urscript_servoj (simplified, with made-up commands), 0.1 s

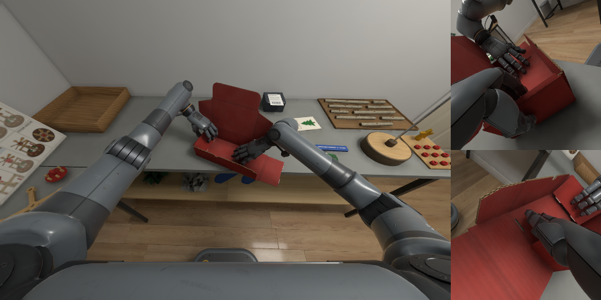R joints 28 43 -36 102 71 -73 -43, 527 -141 784, 0 -12 -99, 12 99 -12, 28, tips 59 103 74, 33 143 96, 6 153 101, -22 144 97. L joints 60 19 -26 42 82 -97 -93, 630 105 829, -4 -8 -100, 41 91 -9, 27, tips 17 -32 123, 26 -74 125, 6 -77 124, -17 -92 121. Torso joints 622. Base. Head 0 52. Camera 121 1 1371, 62 0 -78, 0 -100 0
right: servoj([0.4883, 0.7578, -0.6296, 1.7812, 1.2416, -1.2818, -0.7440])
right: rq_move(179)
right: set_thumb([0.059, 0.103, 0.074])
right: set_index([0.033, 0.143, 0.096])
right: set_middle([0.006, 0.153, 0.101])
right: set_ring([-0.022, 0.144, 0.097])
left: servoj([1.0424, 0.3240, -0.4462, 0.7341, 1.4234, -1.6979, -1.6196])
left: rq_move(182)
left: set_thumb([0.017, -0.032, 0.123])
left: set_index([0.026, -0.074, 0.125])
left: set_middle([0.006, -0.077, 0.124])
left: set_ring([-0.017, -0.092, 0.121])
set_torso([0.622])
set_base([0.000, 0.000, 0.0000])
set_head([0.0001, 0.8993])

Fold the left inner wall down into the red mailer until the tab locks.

right: servoj([0.5364, 0.7323, -0.7013, 1.7109, 1.2208, -1.3500, -0.7444])
right: rq_move(218)
right: set_thumb([0.058, 0.103, 0.074])
right: set_index([0.033, 0.142, 0.097])
right: set_middle([0.005, 0.126, 0.123])
left: servoj([1.0561, 0.3180, -0.4473, 0.7036, 1.4229, -1.6938, -1.6309])
left: rq_move(191)
left: set_thumb([0.017, -0.033, 0.122])
left: set_index([0.026, -0.069, 0.124])
set_torso([0.621])
set_base([0.000, 0.000, -0.0002])
set_head([-0.0012, 0.8973])
